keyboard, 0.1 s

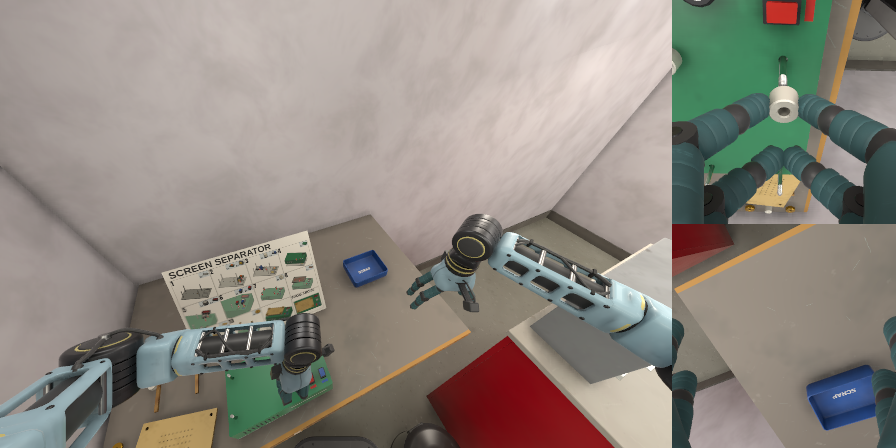R 257 518 282, 0 100 0, -100 0 0, 112, tips 19 -66 131, 19 66 131, -19 66 131, -19 -66 131. L -114 645 130, -24 96 -12, 42 0 -91, 13, tips 18 14 131, 19 -15 131, -19 -7 130, -19 6 130. Base. Head 0 43. Camera 785, 0 68 73, 100 0 0

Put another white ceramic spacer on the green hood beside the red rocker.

L> f2 x13
